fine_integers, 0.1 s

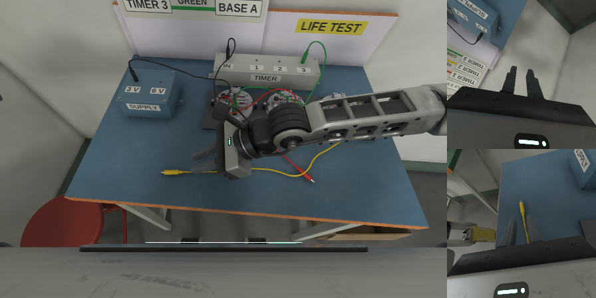R 295 58 61, -2 79 -62, 100 2 0, 22. L 351 419 199, 75 0 -67, -20 95 -22, 22. Base. Head 0 60. Camera 106 0 451, 50 0 -87, 0 -100 0
29488,5774,6060,-16572,-16948,-8055,2186,35116,41880,19897,-3525,22765,-1559,2154,0,0,0,7,10522

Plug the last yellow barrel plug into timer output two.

29488,6123,5908,-16573,-16949,-8055,2186,35119,41854,19878,-3528,22770,-1553,2154,-15,1,1,-14,10500
